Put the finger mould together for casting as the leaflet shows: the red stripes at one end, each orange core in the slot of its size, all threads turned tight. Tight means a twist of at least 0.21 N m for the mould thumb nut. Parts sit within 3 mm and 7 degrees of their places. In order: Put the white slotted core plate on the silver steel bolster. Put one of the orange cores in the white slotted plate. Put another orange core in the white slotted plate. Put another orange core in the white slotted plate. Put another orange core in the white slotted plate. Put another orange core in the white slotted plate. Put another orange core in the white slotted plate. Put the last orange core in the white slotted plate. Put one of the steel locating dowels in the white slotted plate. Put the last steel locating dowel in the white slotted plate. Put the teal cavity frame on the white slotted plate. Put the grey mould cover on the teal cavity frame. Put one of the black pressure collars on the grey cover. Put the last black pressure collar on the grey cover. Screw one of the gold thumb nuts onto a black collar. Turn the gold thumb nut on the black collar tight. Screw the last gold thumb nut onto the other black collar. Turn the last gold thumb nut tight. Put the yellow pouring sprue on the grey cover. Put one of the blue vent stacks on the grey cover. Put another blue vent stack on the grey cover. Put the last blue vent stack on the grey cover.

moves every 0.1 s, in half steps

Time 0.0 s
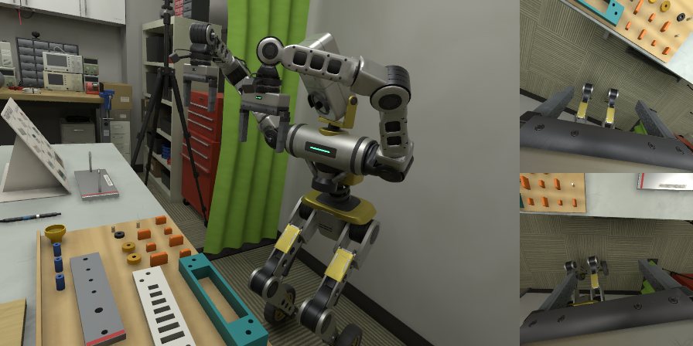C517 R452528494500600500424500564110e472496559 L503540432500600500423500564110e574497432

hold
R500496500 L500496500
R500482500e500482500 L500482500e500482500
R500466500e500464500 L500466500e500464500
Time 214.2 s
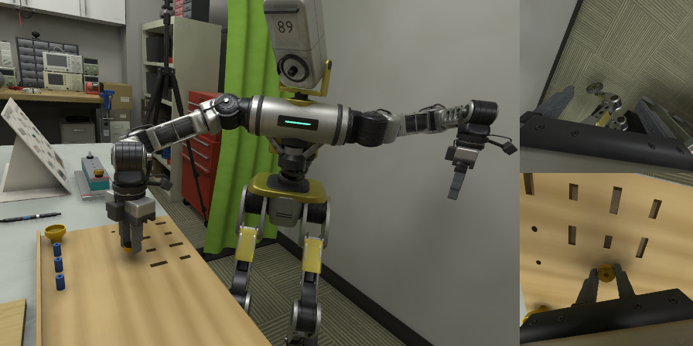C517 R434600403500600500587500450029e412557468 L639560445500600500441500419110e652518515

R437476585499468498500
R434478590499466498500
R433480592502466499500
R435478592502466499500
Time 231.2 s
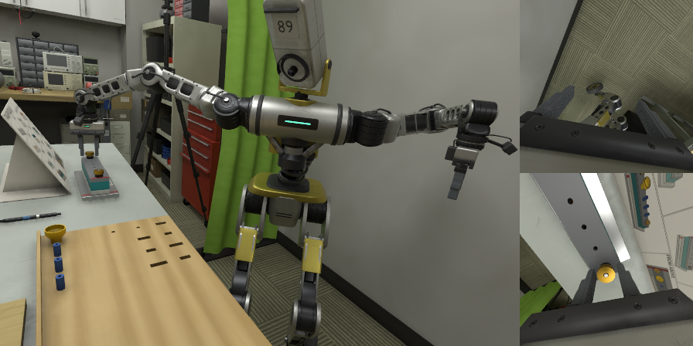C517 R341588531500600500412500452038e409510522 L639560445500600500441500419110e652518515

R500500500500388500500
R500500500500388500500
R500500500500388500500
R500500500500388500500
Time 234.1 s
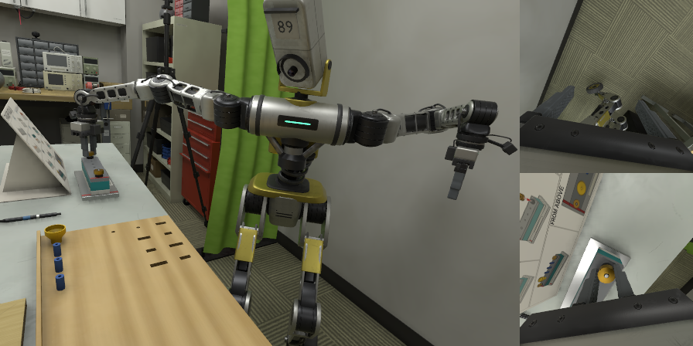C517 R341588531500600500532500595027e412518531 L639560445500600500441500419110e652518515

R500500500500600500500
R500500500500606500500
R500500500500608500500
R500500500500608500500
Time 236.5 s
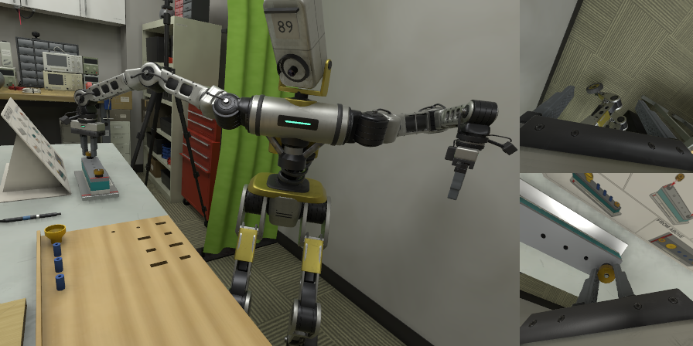C517 R342589531500600500404500529027e408509519 L639560445500600500441500419110e652518515

R499500502500608500500
R499500502502604499500
R501500502502572499500
R501500502500530500500
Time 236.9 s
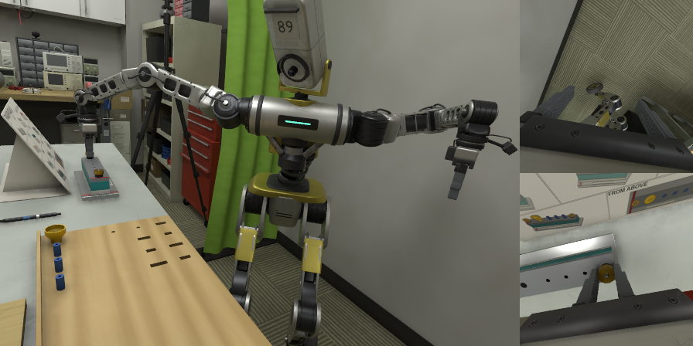C517 R341589531500600500442500581027e407508516 L639560445500600500441500419110e652518515

R501500502500506500500
hold
R500500500500500500511
hold
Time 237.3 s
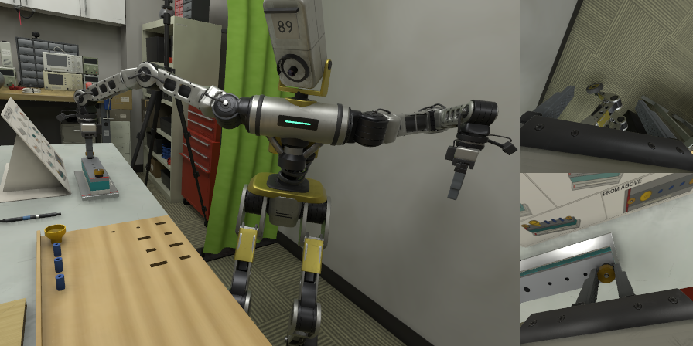C517 R341589531500600500447500585038e407508516 L639560445500600500441500419110e652518515

R500500500500496500500
R500500500500462500500
R500500500500420500500
R500500500500396500500
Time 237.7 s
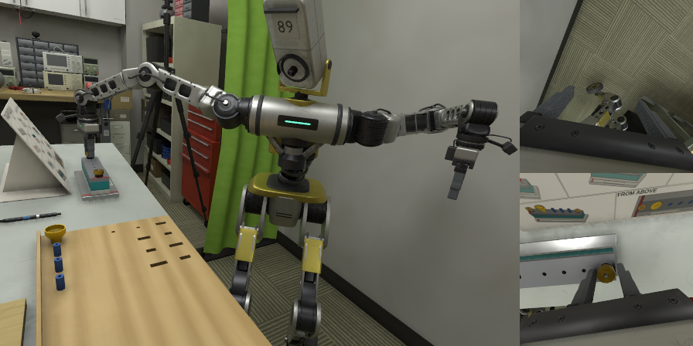C517 R341589531500600500425500567038e408508517 L639560445500600500441500419110e652518515

R500500500500390500500
R500500500500388500500
R500500500500388500500
R500500500500388500500
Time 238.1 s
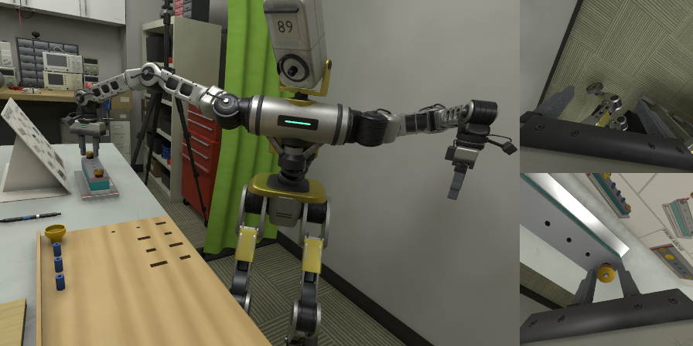C517 R341589531500600500400500491038e408509520 L639560445500600500441500419110e652518515

R500500500500388500500e508508521
R500500500500388500500
R500500500500388500500
R499500498500388500500
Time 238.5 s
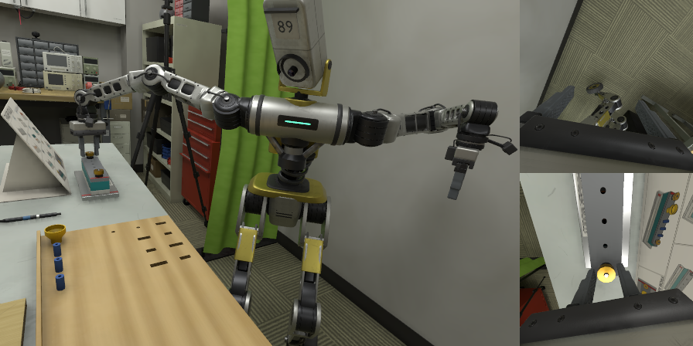C517 R341589531500600500439500421038e409511524 L639560445500600500441500419110e652518515

R500500500500388500500
R500500500500388500500
R500500500500388500500
R500500500500388500500
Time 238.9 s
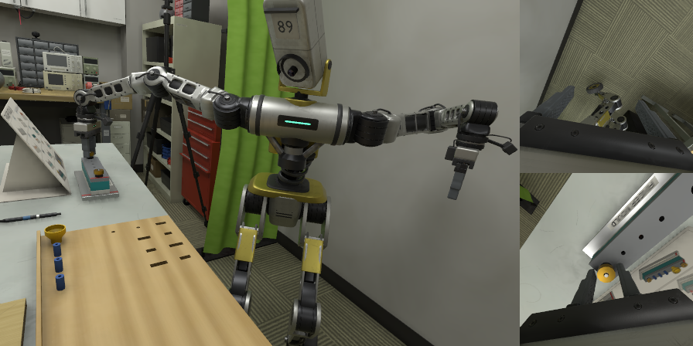C517 R341589531500600500516500401038e410512526 L639560445500600500441500419110e652518515

R500500500500390500500
R500500500500390500500
R500502500500388500500
R500502500500388500500
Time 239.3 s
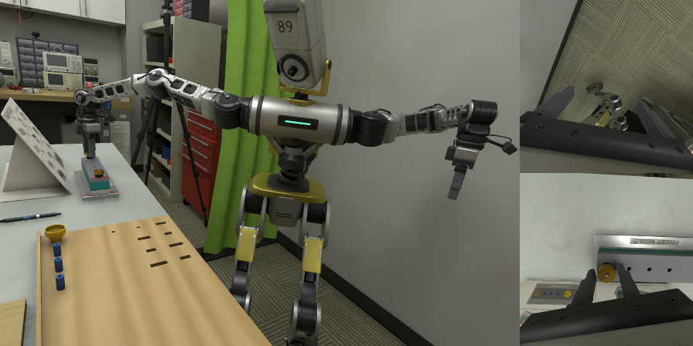C517 R341589531500600500583500444038e411514528 L639560445500600500441500419110e652518515

R500500500500388500500
R500500500500388500500
R500500500500388500500
R500500500500388500500
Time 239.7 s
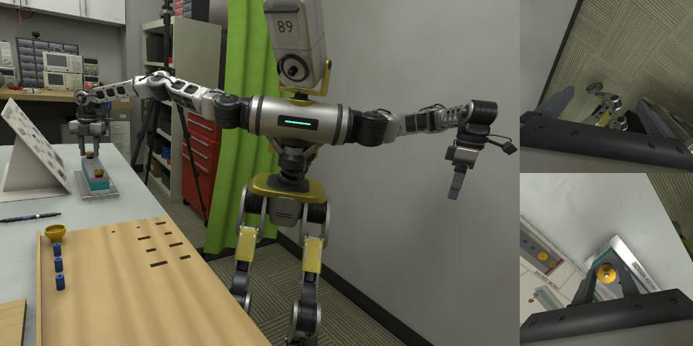C517 R341589531500600500597500523038e411516529 L639560445500600500441500419110e652518515

R500500500499388498500
R500500500499388498500e502516506
R500500500500390500500
R501500502500412500500
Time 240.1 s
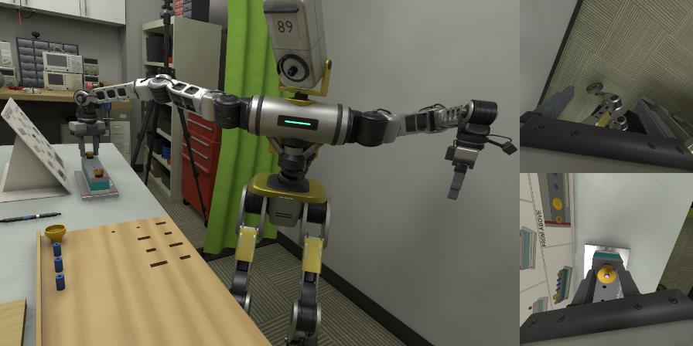C517 R341589531500600500550500587038e412518531 L639560445500600500441500419110e652518515

R500500500500440500500
R499500498500468500500
R500500500500488500500
hold
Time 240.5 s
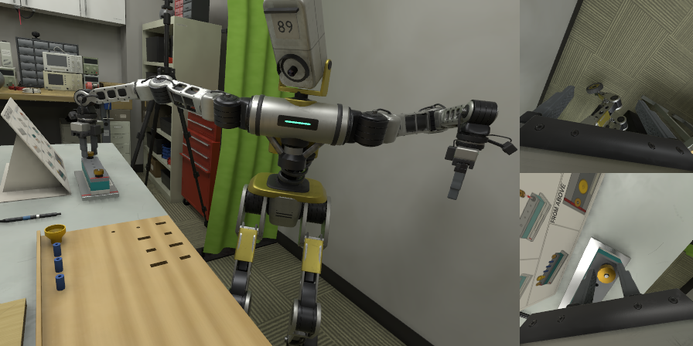C517 R341589531500600500522500597038e412519531 L639560445500600500441500419110e652518515

R500500500500500500479
hold
hold
hold
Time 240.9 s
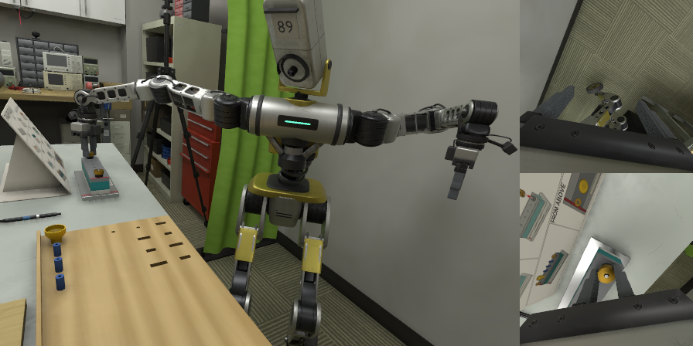C517 R341589531500600500522500597027e412519531 L639560445500600500441500419110e652518515

R500500500500504500500
R500500500500536500500
R500500500500576500500
R500500500500600500500
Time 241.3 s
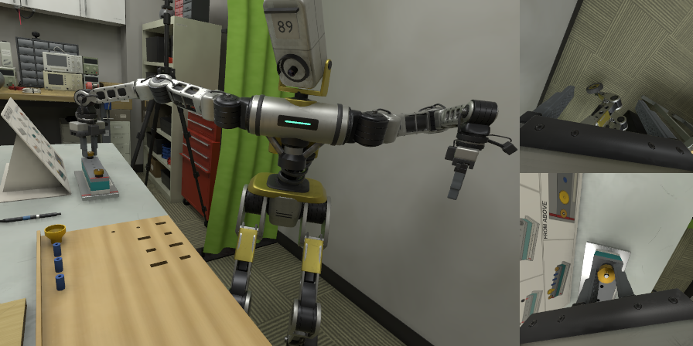C517 R341589531500600500556500583027e412518531 L639560445500600500441500419110e652518515

R500500500500606500500
R500500500500608500500
R500500500500608500500
R500500500500606500500
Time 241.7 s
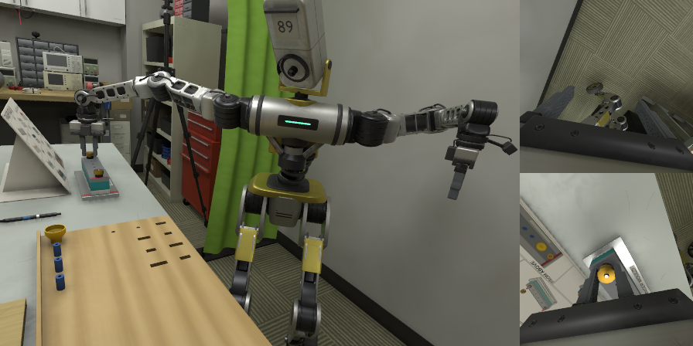C517 R342589531500600500598500519027e411516529 L639560445500600500441500419110e652518515

R500500500500606500500e499496498
R499500498500606500500
R498500499500608500500
R498500499500608500500
